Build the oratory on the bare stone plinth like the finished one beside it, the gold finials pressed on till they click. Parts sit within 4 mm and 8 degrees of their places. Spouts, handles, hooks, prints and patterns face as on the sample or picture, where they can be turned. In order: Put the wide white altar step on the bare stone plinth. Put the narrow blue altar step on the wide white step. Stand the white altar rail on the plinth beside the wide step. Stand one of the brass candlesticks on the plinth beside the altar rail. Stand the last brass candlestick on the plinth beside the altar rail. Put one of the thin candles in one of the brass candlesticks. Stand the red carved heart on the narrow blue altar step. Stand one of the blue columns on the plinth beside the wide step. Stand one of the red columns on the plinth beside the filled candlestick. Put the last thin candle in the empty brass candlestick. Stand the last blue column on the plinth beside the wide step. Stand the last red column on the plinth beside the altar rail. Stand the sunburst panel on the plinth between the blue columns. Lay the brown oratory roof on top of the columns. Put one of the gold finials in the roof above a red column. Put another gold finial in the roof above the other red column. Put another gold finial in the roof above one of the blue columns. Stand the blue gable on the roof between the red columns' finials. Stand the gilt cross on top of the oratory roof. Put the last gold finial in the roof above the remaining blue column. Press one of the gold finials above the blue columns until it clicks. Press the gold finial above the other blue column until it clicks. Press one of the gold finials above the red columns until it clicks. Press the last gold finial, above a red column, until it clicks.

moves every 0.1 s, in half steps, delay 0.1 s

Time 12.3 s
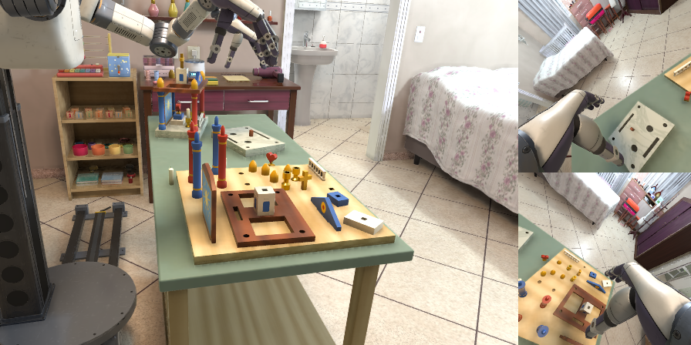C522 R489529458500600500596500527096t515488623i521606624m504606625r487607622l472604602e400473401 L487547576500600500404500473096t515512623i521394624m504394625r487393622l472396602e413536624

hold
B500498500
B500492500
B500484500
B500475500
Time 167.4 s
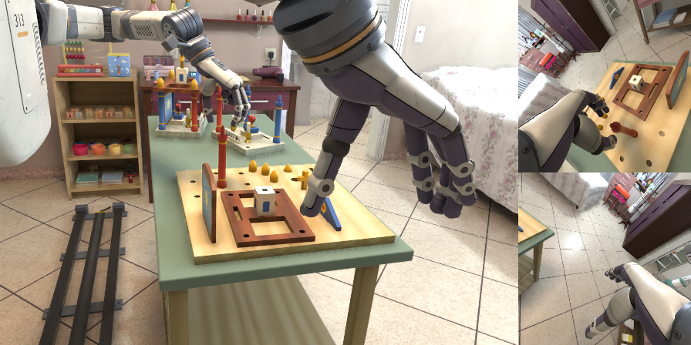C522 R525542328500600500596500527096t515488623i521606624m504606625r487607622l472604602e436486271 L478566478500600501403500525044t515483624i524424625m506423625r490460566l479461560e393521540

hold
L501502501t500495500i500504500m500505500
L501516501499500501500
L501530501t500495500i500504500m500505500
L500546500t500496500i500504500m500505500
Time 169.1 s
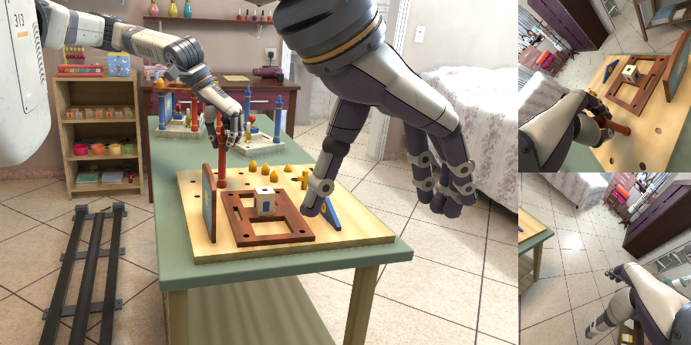C522 R525542328500600500596500527096t515488623i521606624m504606625r487607622l472604602e436486271 L478581479500600500403500525013t515470625i524441625m506441626r490460566l479461560e393526539

L500488503t501491498i499500499m500505499r500500499l500500499
L501480501t501491499r500500497l500500497
L500482500
L499490499t500494499i500502500r500500497
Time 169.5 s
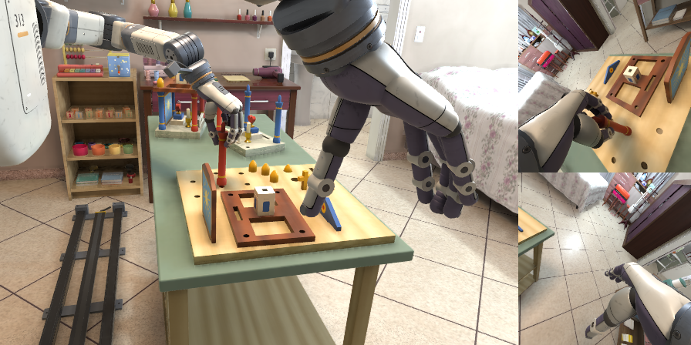C522 R525542328500600500596500527096t515488623i521606624m504606625r487607622l472604602e436486271 L479578479500600500403500525012t516468625i523440625m507442626r490460564l479461557e392525540

Lr500499498l500499498
Lr500499498
hold
L501498501
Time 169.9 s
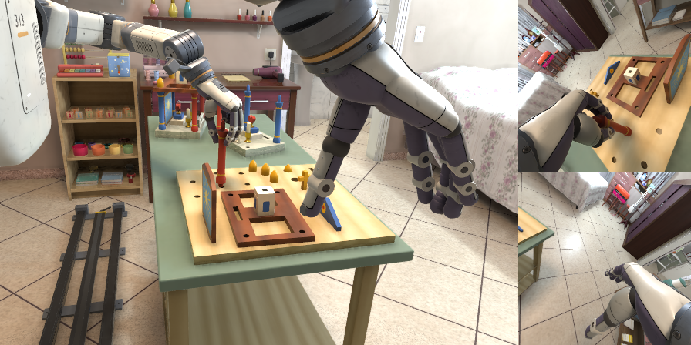C522 R525542328500600500596500527096t515488623i521606624m504606625r487607622l472604602e436486271 L478578479499600500403499525012t516468625i524440626m507442626r490459561l478460556e392525540

L501486501e497490503
L503474509e493486504
L505468531e480482505
L512468558e472482505
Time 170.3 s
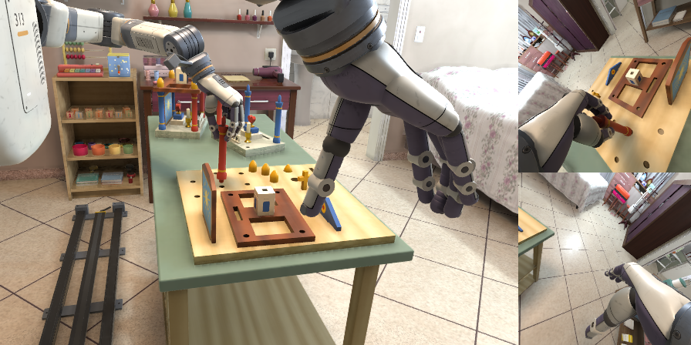C522 R525542328500600500596500527096t515488623i521606624m504606625r487607622l472604602e436486271 L479574481500600500403500525012t516468625i524440626m507442626r490459561l478460555e391523540

L517474587
L519482604
L521490614
L521494611
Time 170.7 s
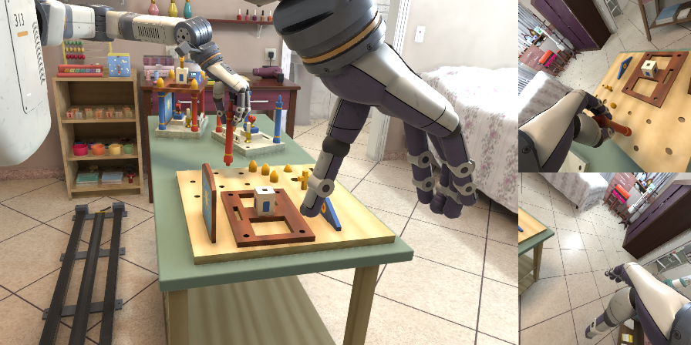C522 R525542328500600500596500527096t515488623i521606624m504606625r487607622l472604602e436486271 L482570500499600500403499525012t516468625i524440626m507442626r490459561l478460555e384520541

L521498611
L522498612
L521498614
L522498612
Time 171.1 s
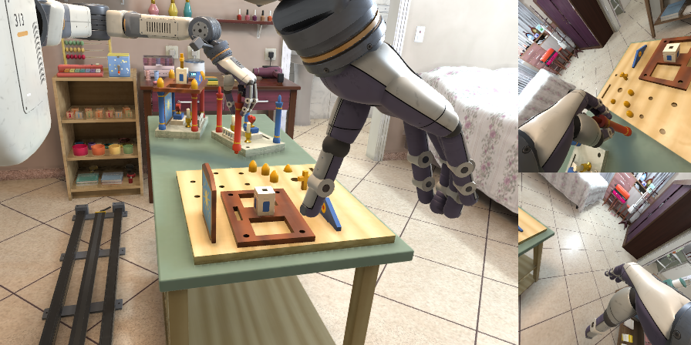C522 R525542328500600500596500527096t515488623i521606624m504606625r487607622l472604602e436486271 L487569523499600500403500525012t516468625i524440626m507442626r490459561l478460555e383520541

L521500611
L521504608e527502499
L517510595e530500499
L514516578
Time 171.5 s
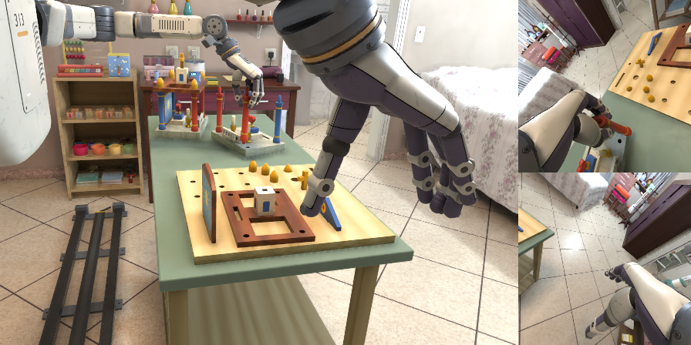C522 R525542328500600500596500527096t515488623i521606624m504606625r487607622l472604602e436486271 L490570542499600499403499525012t516468625i524440626m507442626r490459561l478460555e386521540

L510524551
L507528527
L503520509
hold
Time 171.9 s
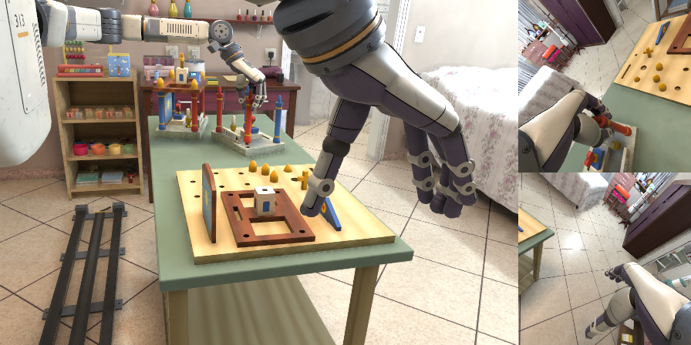C522 R525542329500600500596500527096t515488623i521606624m504606625r487607622l472604602e436486271 L492575551499600500403499525012t516468625i524440626m507442626r490459561l478460555e391522540

hold
hold
L500502500
L503504500
L503506500
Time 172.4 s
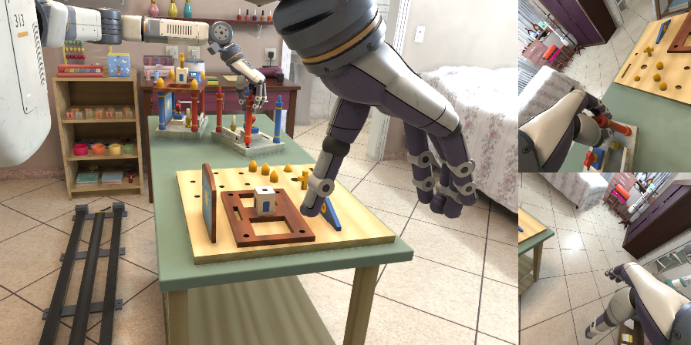C522 R525542328500600500596500527096t515488623i521606624m504606625r487607622l472604602e436486271 L492575551500600500403500525012t516468625i524440626m507442626r490459561l478460555e391522540

L503506500
L500506500
L500506500
L500506500
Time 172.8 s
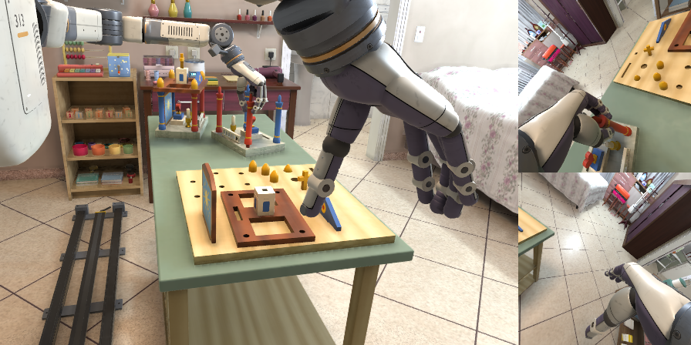C522 R525542328500600500596500527096t515488623i521606624m504606625r487607622l472604602e436486271 L492576551499600500403500525012t516468625i524440626m507442626r490459561l478460555e391523540

L500508500
hold
hold
hold
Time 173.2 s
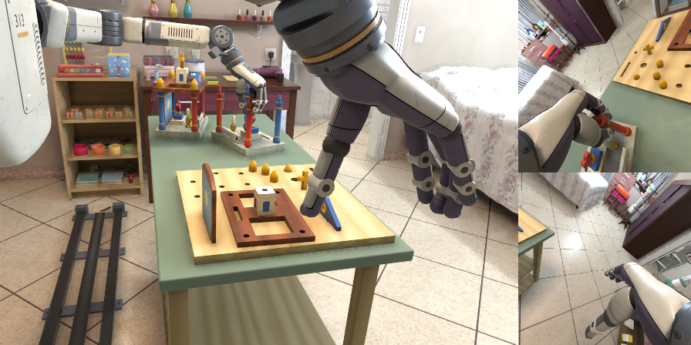C522 R525542328500600500596500527096t515488623i521606624m504606625r487607622l472604602e436486271 L492577551499600500403499525012t516468625i524440626m507442626r490459561l478460555e391523540

L497506500
L496510499
L497510500
hold
hold
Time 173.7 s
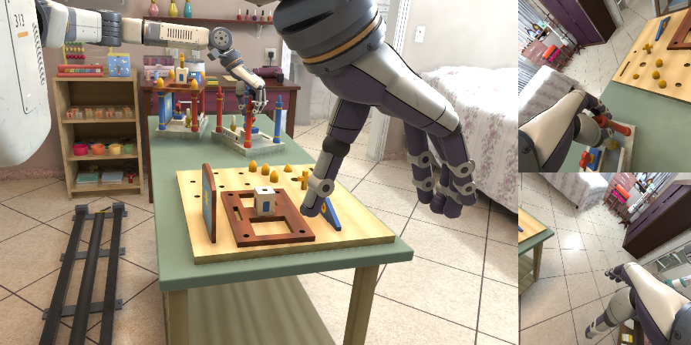C522 R525542328500600500596500527096t515488623i521606624m504606625r487607622l472604602e436486271 L492579551500600500403500525012t516468625i524440626m507442626r490459561l478460555e391523540

hold
Lt500497500i500501500m500503499
Lt500499500i500501500m500501500
Lt500502500i500498500m500498500
Lt500504500i500495500m500495500
Lt500510499i500489499m500487499r500500501l500500501
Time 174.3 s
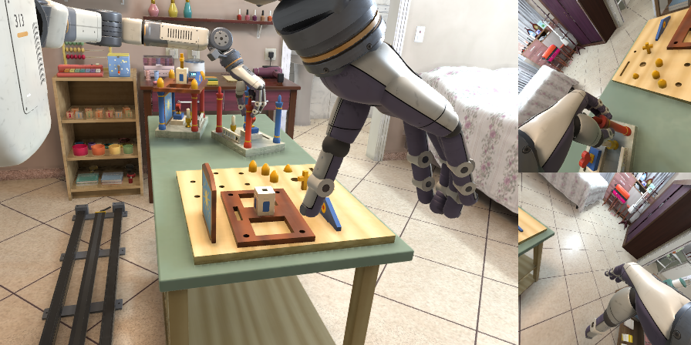C522 R525542328500600500596500527096t515488623i521606624m504606625r487607622l472604602e436486271 L492579551500600500403500525016t516470625i524439626m507440626r490459561l478460555e391523540

Lt500507499i500491500m500489499r500500502l500500502
Lt499503499i500495500m500493499r500501503
Lm500499500r500501503l500500502
Lr500500502
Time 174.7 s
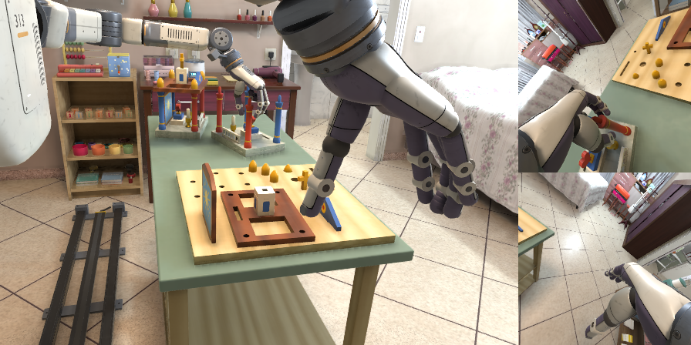C522 R525542328500600500596500527096t515488623i521606624m504606625r487607622l472604602e436486271 L492579551500600500403500525031t515476624i524430626m507430625r490460564l478460557e391523540

Lr500500502
L500490500l500501501
L500474500
L499452499l501501501
L499428496
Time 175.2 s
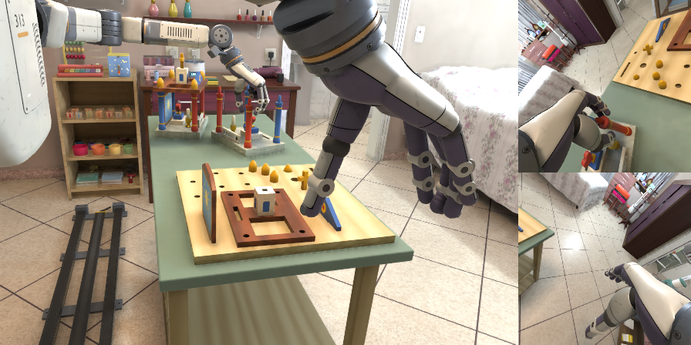C522 R525542328500600500596500527096t515488623i521606624m504606625r487607622l472604602e436486271 L492576551499600500403499525031t515476624i524430626m507430625r490460566l478460559e391523540

L496416476500498500500
L495414449500494500500
L490432421500492500500
L486458399500490500500
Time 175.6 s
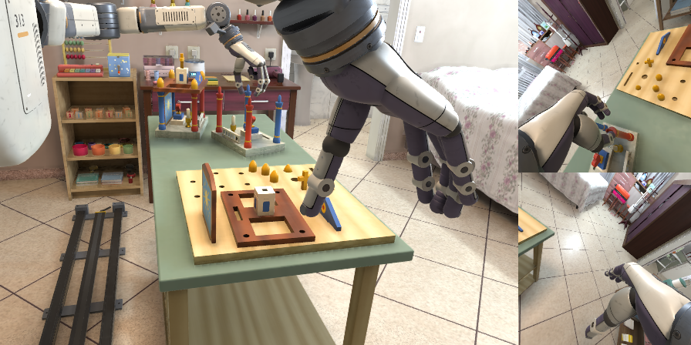C522 R525542329500600500596500527096t515488623i521606624m504606625r487607622l472604602e436486271 L491560545500600500403500522031t515476624i524430626m507430625r490460566l479461559e389519540

L486484388500488500500
L487500385499486501500e489490503
L487508385497486500500
L485512384497488500500
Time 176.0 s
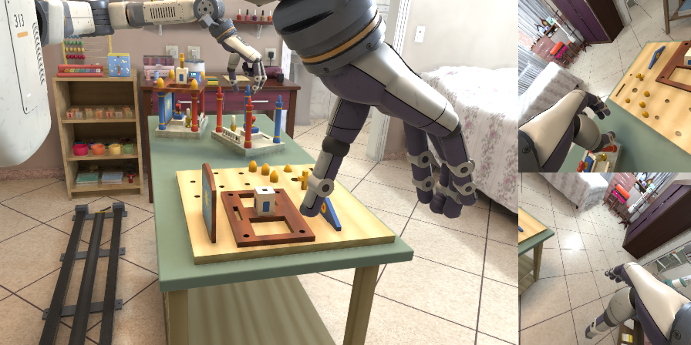C522 R525542328500600500596500527096t515488623i521606624m504606625r487607622l472604602e436486271 L488557523500600500401499514031t515476624i524430626m507430625r490460566l479461559e385517541

L485514381500488500500
L487512382500486500500
L487512385499486501500
L487512385499486501500
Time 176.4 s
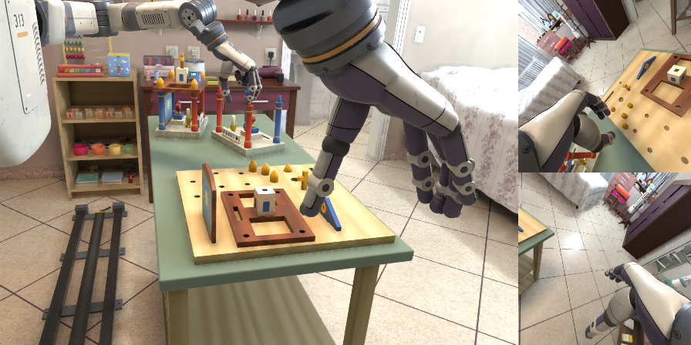C522 R525542328500600500596500527096t515488623i521606624m504606625r487607622l472604602e436486271 L485559499500600501400500505031t515476624i524430626m507430625r490460566l479461559e388518541

L485512384500488500500e567500491
L485512384500488500500e579504484
L487512382500486500500e594506479
L487514382499486501500
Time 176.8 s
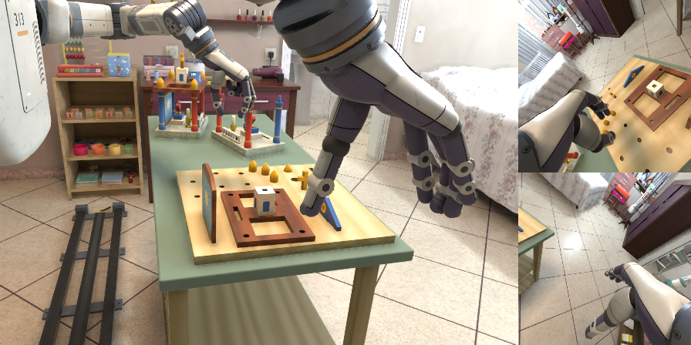C522 R525542328500600500596500527096t515488623i521606624m504606625r487607622l472604602e436486271 L482561473500600500400500495031t515476624i524430626m507430625r490460566l479461559e406519537

L487512385499486501500
L487510385499488501500
L487514385500488500500
L487516385500488500500e619514416
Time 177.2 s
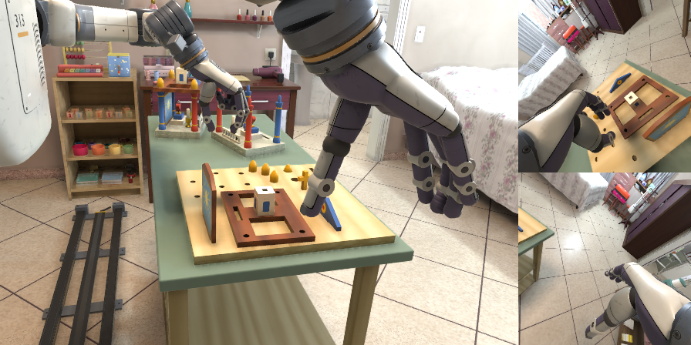C522 R525542328500600500596500527096t515488623i521606624m504606625r487607622l472604602e436486271 L480564453500600500401500487031t515476624i524430626m507430625r490460566l479461559e423521530

L486520394500488500500e608512407
L489524408500488500500e588516412
L491530431500492500500e561522430
L495532460
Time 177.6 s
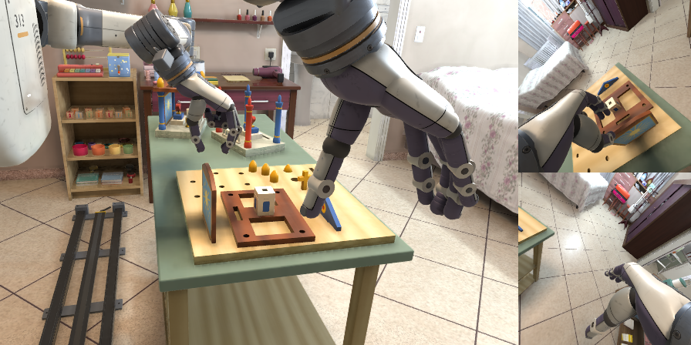C522 R525542328500600500596500527096t515488623i521606624m504606625r487607622l472604602e436486271 L477569431500600500402500479031t515476624i524430626m507430625r490460566l479461559e447525509

L496528484500498500500
hold
L500504500
hold
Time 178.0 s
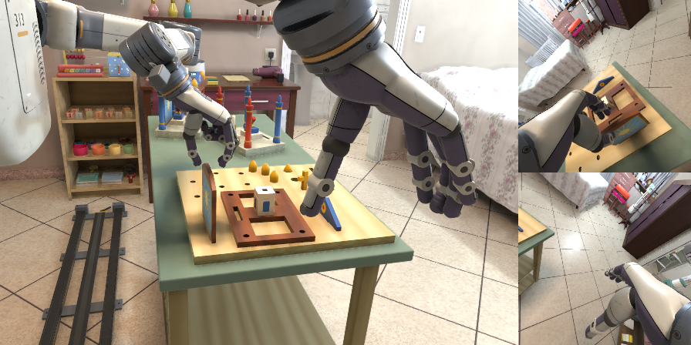C522 R525542329500600500596500527096t515488623i521606624m504606625r487607622l472604602e436486271 L477572429500600500403500478031t515476624i524430626m507430625r490460566l479461559e449528507

hold
L500512500499496501500t500496500i500506500m500505500
L499526501499492501500
L499536501500492500500t500496500i500506500m500505500
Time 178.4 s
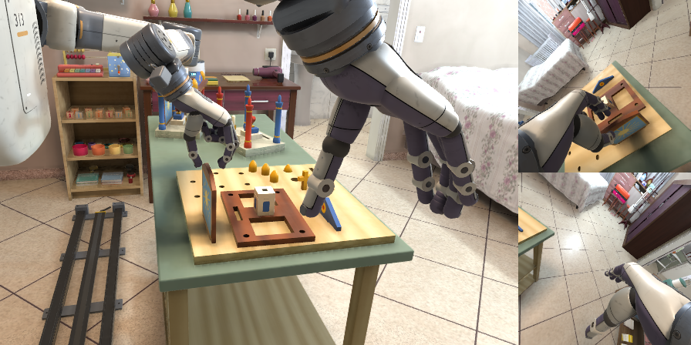C522 R525542328500600500596500527096t515488623i521606624m504606625r487607622l472604602e436486271 L477574429500600500403500476026t515474624i524433626m507433625r490460566l479461559e449528507

L500536500500494500500t500496500i500506500m500505500
L499532499i500506500m500505500
L499522499t500497501i500506500m500506500
L499512501t500497501i500506500m500506500
